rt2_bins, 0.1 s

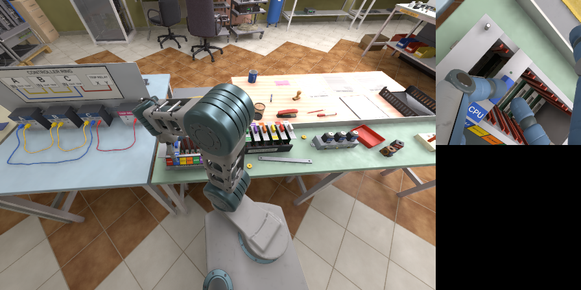R 475 307 182, 36 -3 -93, -4 -100 2, 13, tips 0 -16 155, 97 0 156, 0 16 156, -98 0 155. Base. Camera 13 156 738, 59 -6 -81, -10 -99 0

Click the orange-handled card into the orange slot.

0 129 120 134 125 129 141 226 128 127 128 130 128 127 128 129 128 126 128 126 128 128 128
